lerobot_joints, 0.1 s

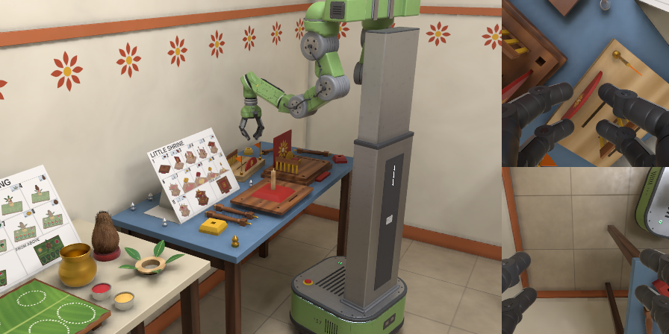R joints 75 -29 87 53 123 144 -56, 180 -563 266, 0 0 -100, -26 97 0, 93, tips 18 -55 147, 18 55 147, -18 54 147, -18 -54 147. L joints 1 -25 68 64 54 -139 -69, 450 199 206, -1 -2 -100, 53 85 -2, 21, tips 19 18 147, 18 -18 146, -18 -18 147, -18 18 147. Torso joints 784. Base. Camera -1184 1826 895, 67 -66 -34, -70 -71 0
{"right_j1.pos": 74.8, "right_j2.pos": -28.8, "right_j3.pos": 86.7, "right_j4.pos": 52.7, "right_j5.pos": 123.4, "right_j6.pos": 143.6, "right_j7.pos": -56.4, "right_grip.pos": 74, "right_thumb_x.pos": 18.4, "right_thumb_y.pos": -54.6, "right_thumb_z.pos": 146.6, "right_index_x.pos": 18.4, "right_index_y.pos": 54.8, "right_index_z.pos": 147.0, "right_middle_x.pos": -18.4, "right_middle_y.pos": 54.0, "right_middle_z.pos": 146.9, "right_ring_x.pos": -18.4, "right_ring_y.pos": -54.5, "right_ring_z.pos": 147.1, "left_j1.pos": 1.0, "left_j2.pos": -24.8, "left_j3.pos": 68.2, "left_j4.pos": 64.3, "left_j5.pos": 54.2, "left_j6.pos": -139.0, "left_j7.pos": -69.3, "left_grip.pos": 16, "left_thumb_x.pos": 18.6, "left_thumb_y.pos": 18.2, "left_thumb_z.pos": 146.7, "left_index_x.pos": 18.4, "left_index_y.pos": -18.3, "left_index_z.pos": 146.4, "left_middle_x.pos": -18.4, "left_middle_y.pos": -17.6, "left_middle_z.pos": 146.8, "left_ring_x.pos": -18.4, "left_ring_y.pos": 18.2, "left_ring_z.pos": 146.6, "t1.pos": 783.8, "forward.pos": 0.0, "left.pos": 0.0, "turn_left.pos": 0.0}

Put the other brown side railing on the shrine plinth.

{"right_j1.pos": 74.7, "right_j2.pos": -28.8, "right_j3.pos": 86.7, "right_j4.pos": 52.7, "right_j5.pos": 123.3, "right_j6.pos": 143.6, "right_j7.pos": -56.4, "right_grip.pos": 75, "right_thumb_x.pos": 18.4, "right_thumb_y.pos": -55.1, "right_thumb_z.pos": 146.5, "right_index_x.pos": 18.4, "right_index_y.pos": 55.2, "right_index_z.pos": 147.0, "right_middle_x.pos": -18.4, "right_middle_y.pos": 54.9, "right_middle_z.pos": 146.8, "right_ring_x.pos": -18.4, "right_ring_y.pos": -54.8, "right_ring_z.pos": 147.1, "left_j1.pos": 2.3, "left_j2.pos": -9.5, "left_j3.pos": 57.0, "left_j4.pos": 57.9, "left_j5.pos": 49.8, "left_j6.pos": -133.7, "left_j7.pos": -85.4, "left_grip.pos": 16, "left_thumb_x.pos": 18.6, "left_thumb_y.pos": 18.3, "left_thumb_z.pos": 146.7, "left_index_x.pos": 18.4, "left_index_y.pos": -18.0, "left_index_z.pos": 146.3, "left_middle_x.pos": -18.4, "left_middle_y.pos": -17.9, "left_middle_z.pos": 146.4, "left_ring_x.pos": -18.4, "left_ring_y.pos": 18.3, "left_ring_z.pos": 146.5, "t1.pos": 783.8, "forward.pos": 0.0, "left.pos": 0.0, "turn_left.pos": 0.0}
